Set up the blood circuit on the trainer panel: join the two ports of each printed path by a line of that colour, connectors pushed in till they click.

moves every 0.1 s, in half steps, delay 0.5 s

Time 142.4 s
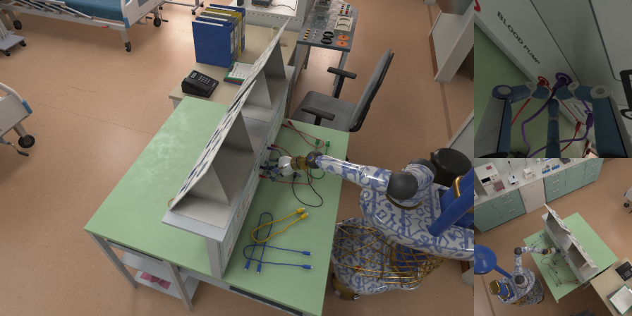C549 R535770464430564531508463593016t500483632i513508632m486508632e635701393

R565494476
R556498480
R543500486
R523502493
hold
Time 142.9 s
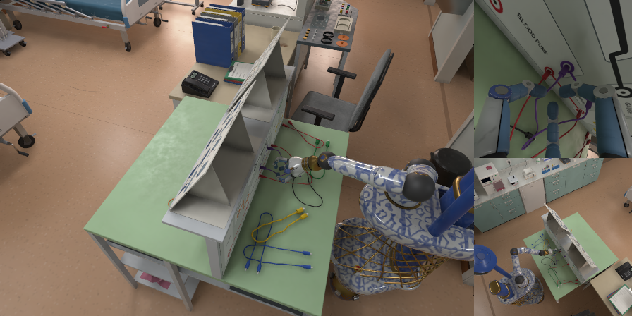C549 R547766460429564531508464593022t500480633i516509633m483510633e644696389

hold
hold
B500499500
B500492500
B500480500
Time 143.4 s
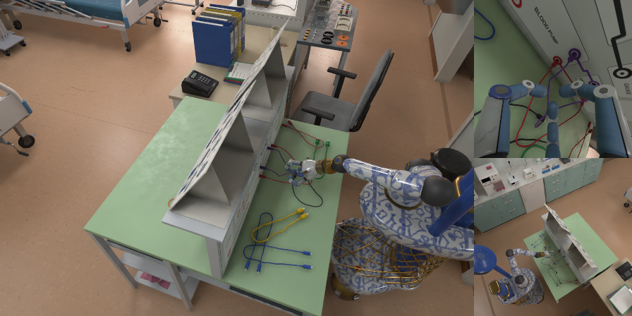C549 R558766456430564531508464593022t500481633i516509633m483510633e655694383

B500467500
R501498503 B500456500
B500450500
B500449499
B501452499
B501459500
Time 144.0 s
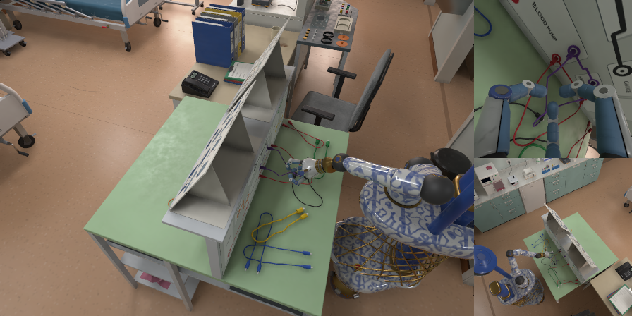C549 R559766459430564531508463593022t500481633i516509633m483510633e656694387

B500469500
B500482500
hold
hold
hold
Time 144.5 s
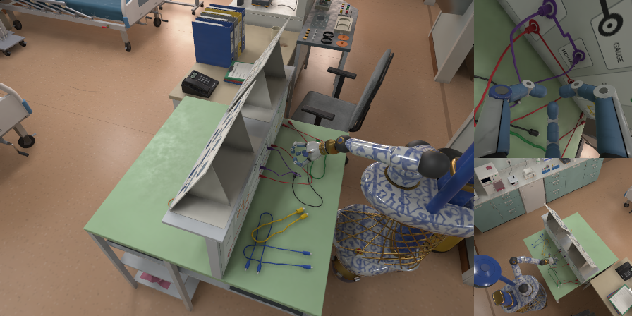C549 R568766487430564531508464593022t500481633i516509633m483510633e665694416

hold
hold
hold
R504500512498504496500t500498500i502501500m499501500
R509504524496508491500
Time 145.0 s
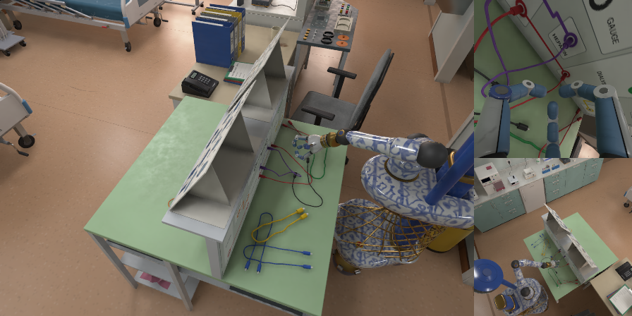C549 R570766493430564531508464593022t500481633i516509633m483510633e667694420

R511506537494512487500t500499500
R512506542492516486500
R515508553490520482500
R519508562489522479500
R521510566487522478500
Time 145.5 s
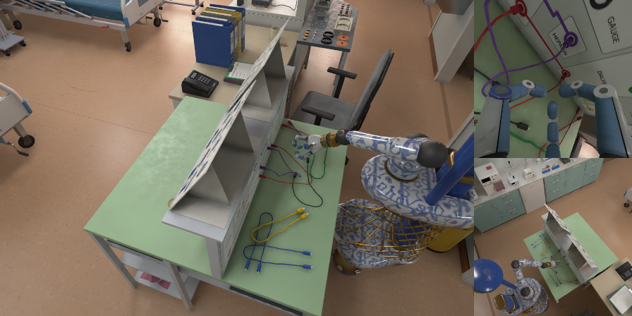C549 R571766494431565532509464593023t500480633i516509633m483510633e667692422

R523512567485524479500
R525512567482524480500
R525510567482524480500
R528510566484524481500
R531512565482524483500
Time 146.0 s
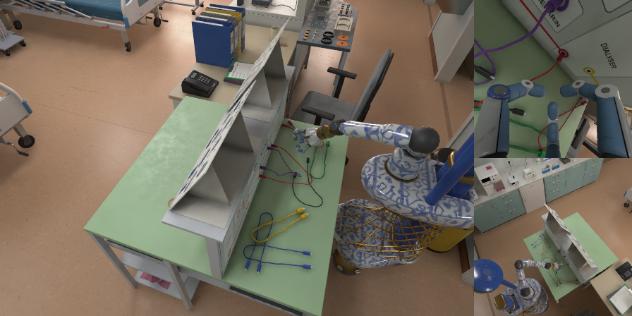C549 R575768507447577536519470593025t500479633i518510633m482511633e660688431

R531512565480524483500
R528512566479524485500
R524514568478524487500
R524520568478524487500
R523530567477524488500
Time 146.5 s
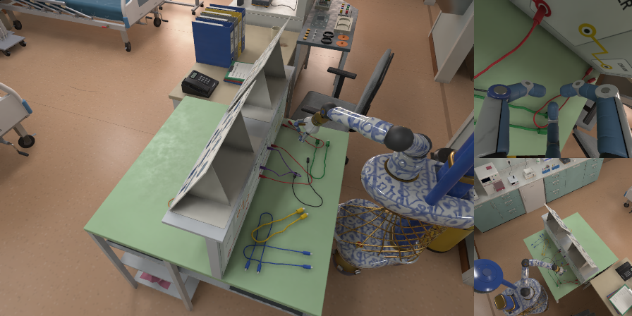C549 R583772526472591532535479591025t500479633i518510633m482511633e644694441

R518544564477522491500
R507558551481518493500
R497566536487512495500
R494560522492508498500
R496546514496506500500
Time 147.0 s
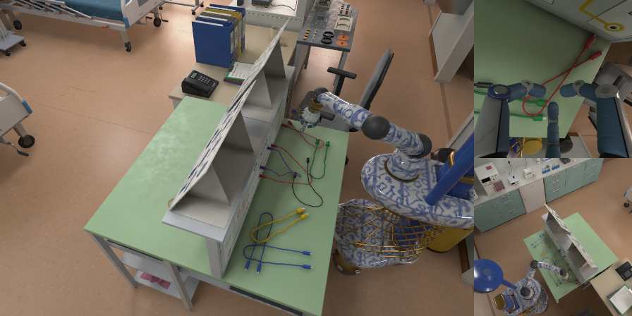C549 R591776544492598517554491584025t500479633i518510633m482511633e631699462

R498524508497504501500
R499508502
R500500500
hold
hold
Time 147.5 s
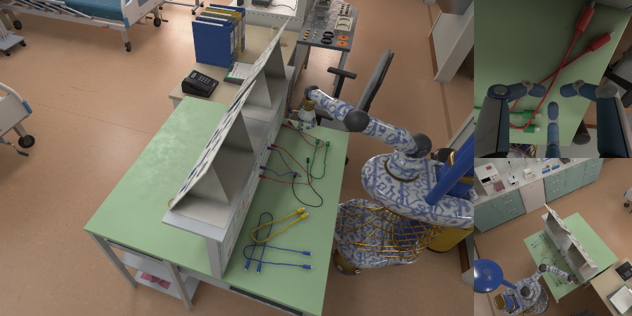C549 R592791556500600501566499575025t500479633i518510633m482511633e623710483

hold
R500500500500504500500
R498504499500510500500
R497506498500516500500
R497506498500518500500
R498506499500518500500
R498506499500518500500
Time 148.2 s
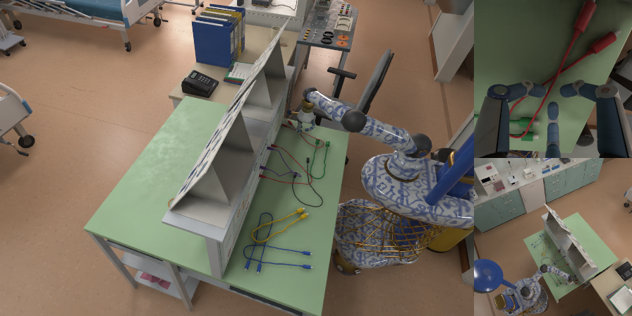C549 R592795557500600500567500574025t500479633i518510633m482511633e623712484

R498506496500518500500
R498508496500518500500
R498508499500516500500
R498506499500516500500
R498506499500516500500
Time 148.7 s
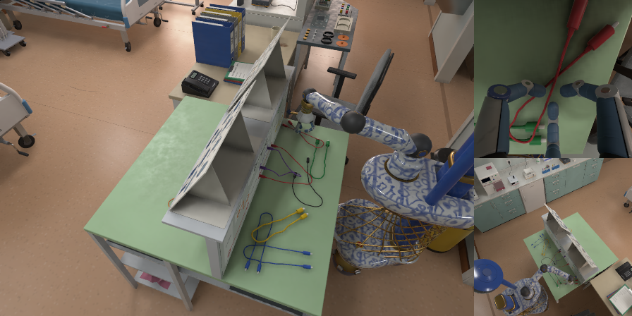C549 R591796557500600500577500564025t500479633i518510633m482511633e622714484

R498508499500512500500
R498508499
R500506500
R500506500
R500506500
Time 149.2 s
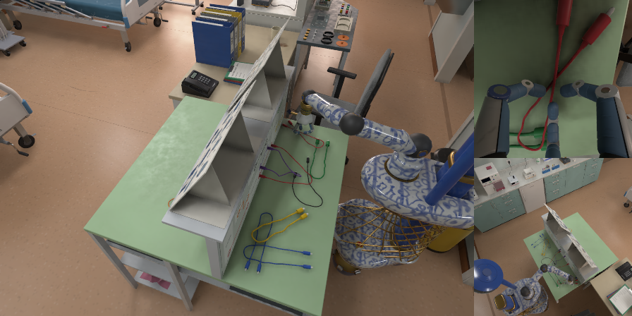C549 R591798556500600500587500550025t500479633i518510633m482511633e621716484

R500504500
R500500500
R500498500m499500501
hold
hold
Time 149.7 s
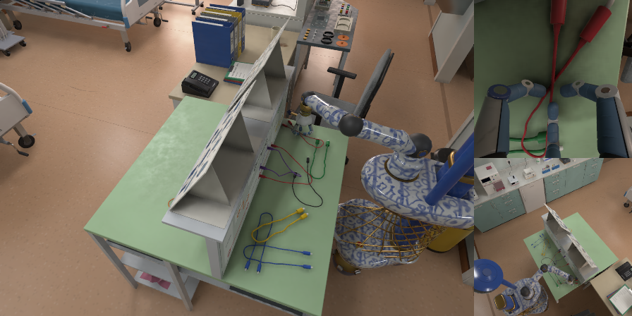C549 R591800556501600500589500545025t500479633i518510633m482511633e621718484

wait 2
Rt500504500i496498500m503498501
Rt500505500i495497500m504498500
R500502500t500505500m504498500
Rt500504500i495497500m505497500
Rt500504500i495497500m505497500
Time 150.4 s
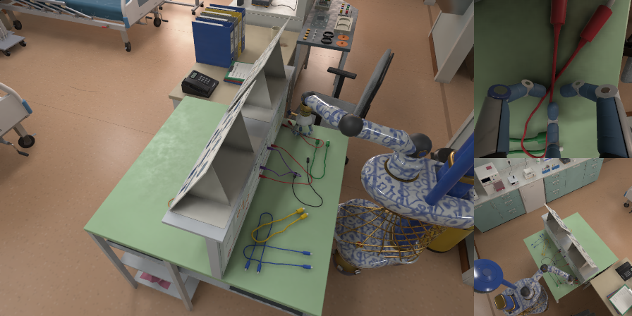C549 R591800556501600500589500546025t500479633i518510633m482510632e621718483

Rt500504500i495497500
Rt500504500i495497500m505497500
Rt500505500i495497499
Rt500505500i494497499m501500500
Rt500506499i498499498
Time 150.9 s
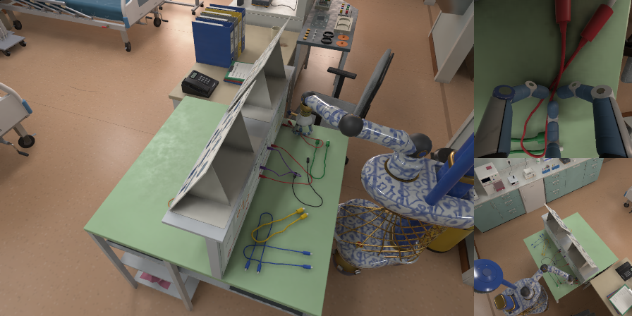C549 R591800556501600500589500546016t500485633i513507633m485509633e621718483

Rt500503497i495497496m504498497
Rt500505496i492495494m508496496
Rt500505496i490493493m509495495
hold
R500502500
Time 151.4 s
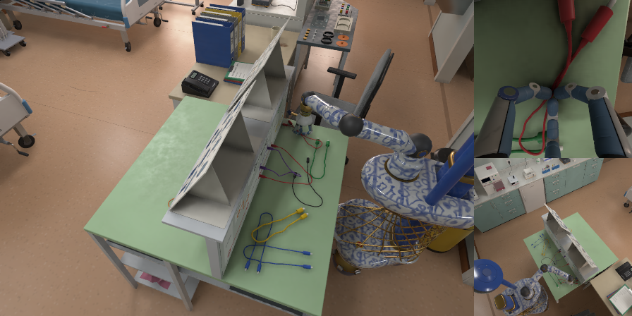C549 R591800556500600500589500546007t500489634i509505635m488507634e621717483

hold
hold
hold
hold
hold
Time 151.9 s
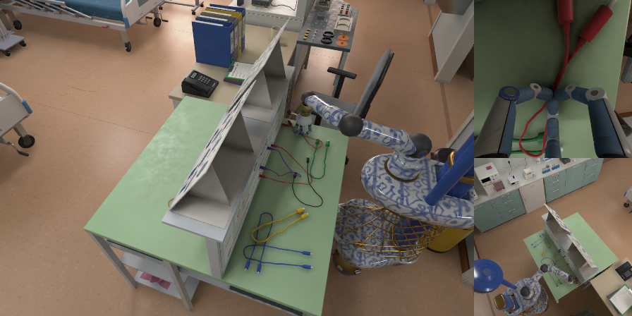C549 R591800556500600500589500546001t500491633i507506634m494503630e621718483

hold
R500498500
R500492500
R500486500t500506496
R500482500
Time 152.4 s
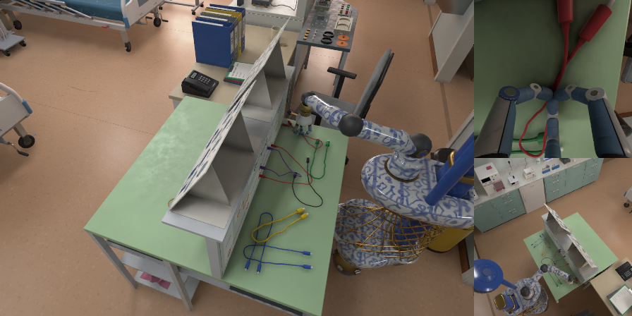C549 R591800556500600500589500546001t500491633i507506634m494503630e621718483

R500476500
R500476500
hold
hold
hold
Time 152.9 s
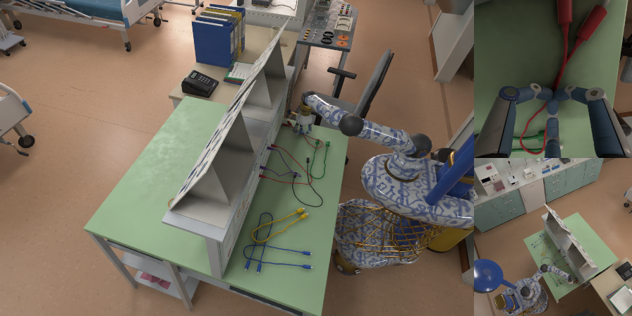C549 R591799556500600500589500545001t500491633i507506634m494503631e621717483

hold
R500484493500494500500t500507496i491492493m505498497
R498472487500486500500t500508495i490492492m506497496
R498472480500480500500i490492491
R496480476500474500500i489491491m507497495
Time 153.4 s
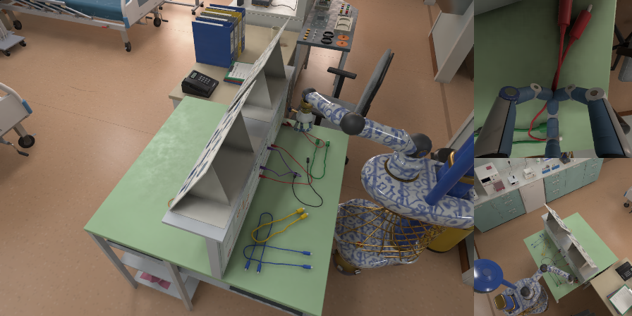C549 R590795556500600500589500546001t500491633i507506634m494503631e622715483

R495488474500468500500
R497498470500466500500
R497504470500466500500
R497506470500466500500t500508494
R494508471498466499500
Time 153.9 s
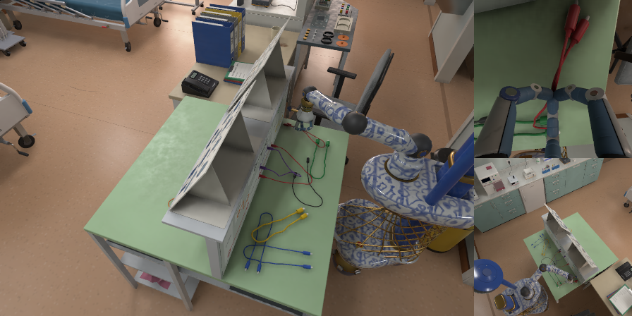C549 R590790553500600500584500554001t500491633i506506634m494503631e623712481

R494508471498466499500
R495508469500466500500
R496512467500466500500
R494522464500468500500
R493532461500472500500
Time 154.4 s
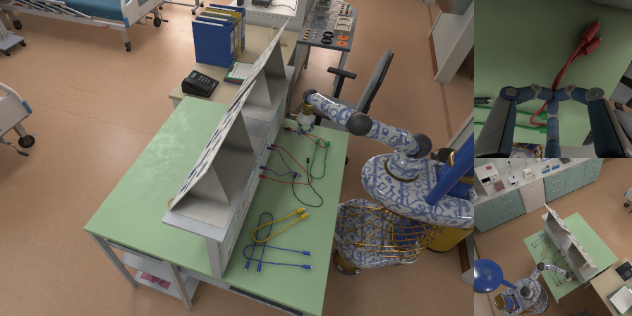C549 R589790545500600500563500578000t500491633i506506634m494503631e624708474

R496534465500482500500
R497530475500490500500
R498518485499494502500t500504496i494494493m503499497
Rt500497498i503499497m496503500
R500500500500500500500t500492499i509502498m491506501
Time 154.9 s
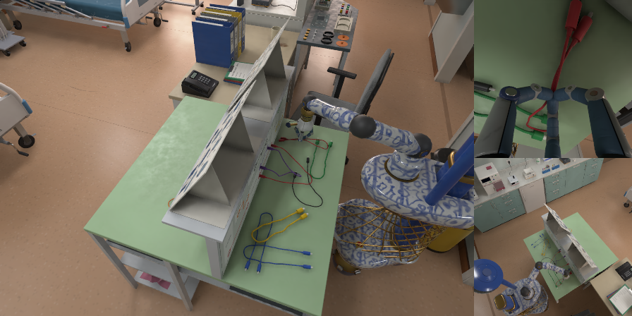C549 R588794536500600500535500594000t500491633i506506634m494503631e626707469

Rt500491500i510503500m491506503
Ri509503501m492505503
Ri504502501m496502501
Rm499501500
Rt500498500i501501500m498501500
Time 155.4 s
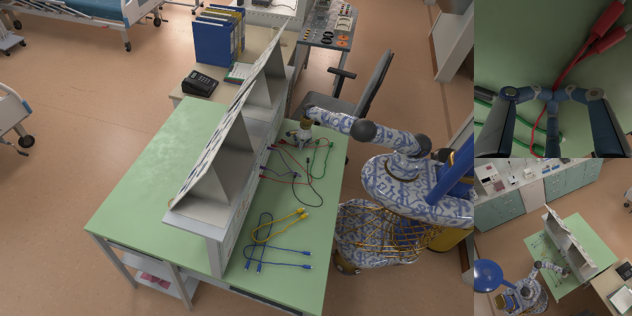C549 R587800530499600500525501597001t500490633i506507633m493503630e626708465

Rt500493500i506504500m493504500
Rt500488500i511506500m488507500
Rt500488501i511506501m488507501
hold
hold
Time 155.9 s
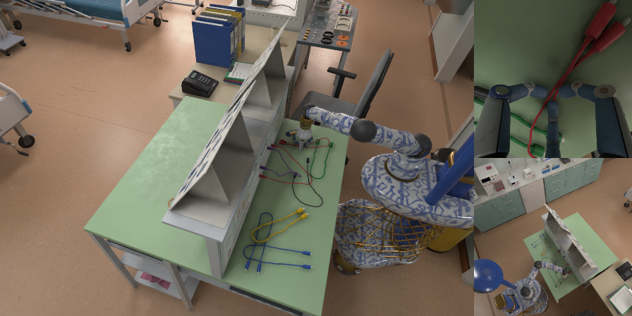C549 R587800530500600500525500597021t500481633i516509633m485509632e626708465

hold
hold
hold
hold
hold
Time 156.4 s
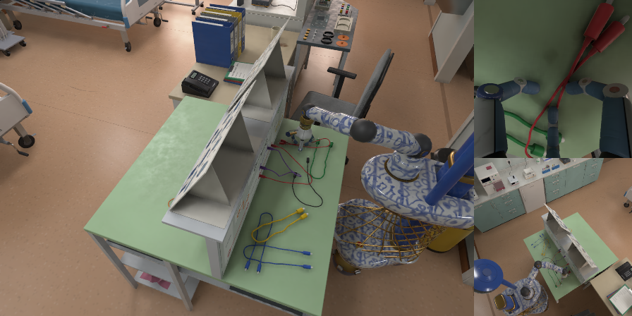C549 R587800530500600500525500597046t500469633i527515633m473516633e626708465

R500496500
R500492500
R500488500
R500482500
R500470500
R500458500
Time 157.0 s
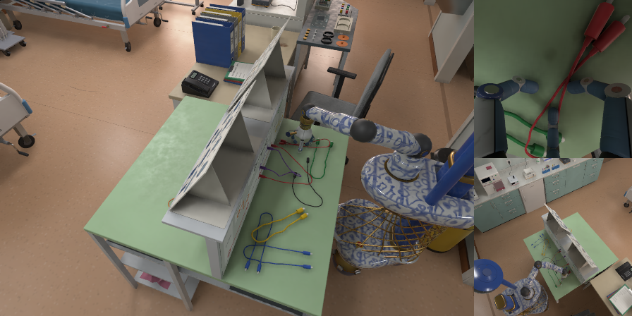C549 R587800530500600500525500597049t500467634i528516633m471517633e626708465

R500446500
R501438498
R503438499
R500446500
R499468502
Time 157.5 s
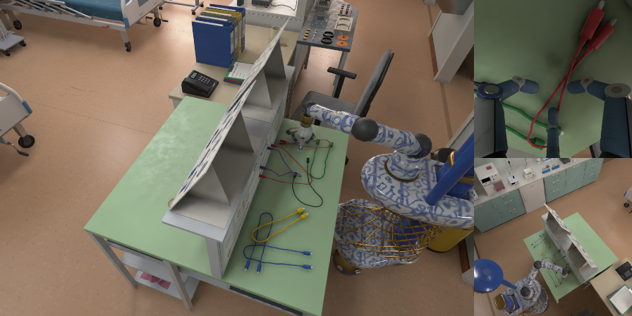C549 R587795530500600500525500597049t500467634i528516633m471517633e627706465

R500490500
hold
hold
R509508508500494500500t500506499i496498499m505497499
R520518514500486500500t500511499i491495499m510494499
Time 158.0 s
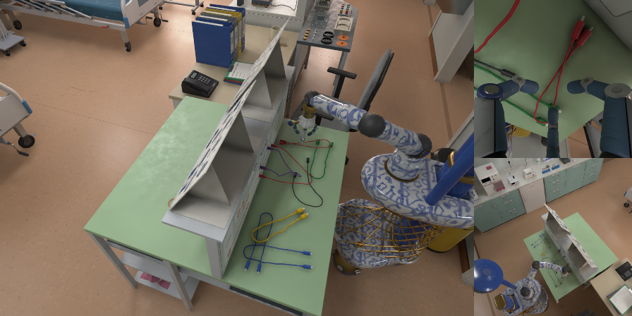C549 R587780530499600500525500597049t500467634i528516633m471517633e631699464

R527526516500480500500t500501499i498499499m503498499
R530530520500476500500t500505498i493496497m507496497
R527532521500476500500t500504500i497498500m503499500
R525534517500478500500t500503500i498499500m502499500
R523530516501480498500t500503499i497498499m503498499
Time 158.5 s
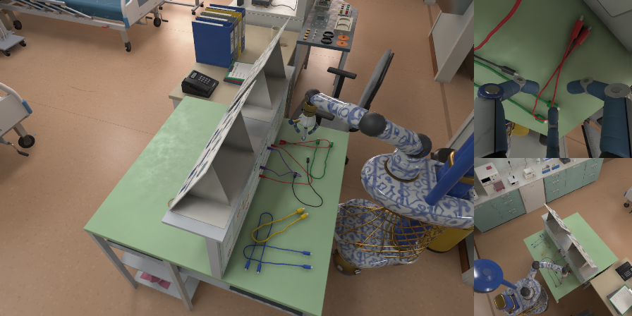C549 R588780531500600500522500598045t500470633i527515633m473516633e631699465

R519524511501484498500t500502500i498499501m502499501
R510514506500490500500t500501499i497498499m502498499
Rt500500501i500500501m500500501
Rt500501500i498499499m502499499
R500500500t500503499i495497498m505497498
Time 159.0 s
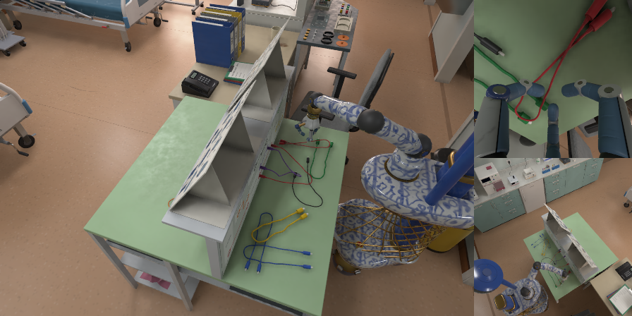C549 R595789536500600500500500600030t500477632i520512632m480512632e631698468

R500502500t500501500i499500500m501500500
R501512498i500500501m500500501
R501522498t500500501i502501502m498501502e497504505
R501526498
R501526498
R499522497
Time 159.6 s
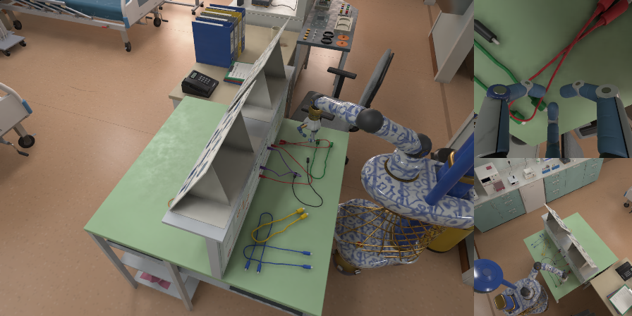C549 R597791537500600500494500600024t500479632i517510631m483510631e630699470

R500518500
R500510500
hold
hold
Rt500505500i496497500m504498500
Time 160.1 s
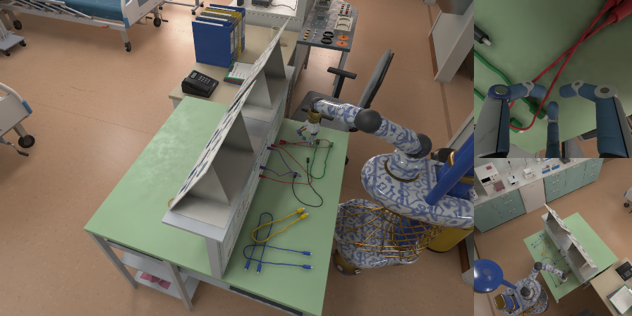C549 R597797537500600500494500600023t500480632i517510633m483510632e629700471

hold
Rt500505500i495498500m504497500
Rt500504500i495498500m504497500
Rt500504500i495498500m504497500
Rt500504500i495497500m504498500
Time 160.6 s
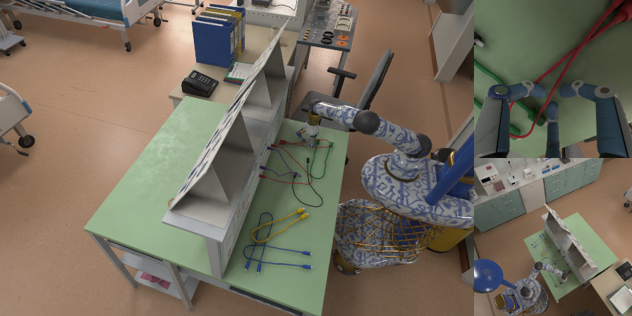C549 R597799537500600500494500600023t500480632i517510633m483510632e628702471

Rt500504500i495497500m505498500
Rt500504500i495497499m505498500
Rt500505500i494497499m505497500
Rt500503500i494496499m506496499
Rt500502498i497498497m503498497
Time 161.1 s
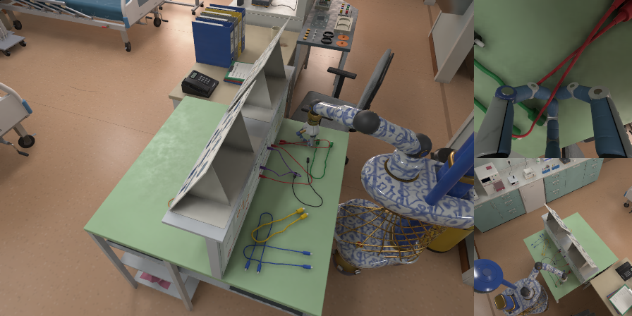C549 R597799537500600500494500600008t500488633i510506633m489506633e628702471

Rt500505496i493495494m507496494
Rt500508495i490494492m509494493
hold
hold
Rm508495494
hold
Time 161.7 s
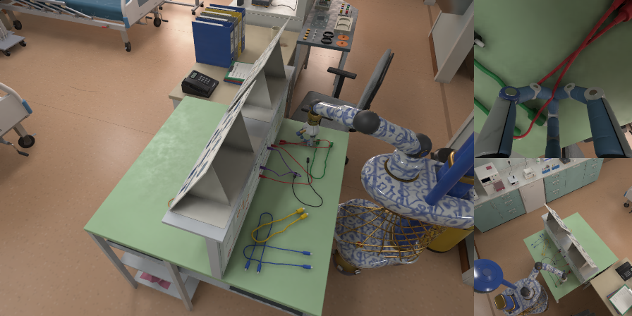C549 R597799537500600500494500600003t500490635i508505636m492505635e628702471

hold
hold
hold
hold
hold
R500496500
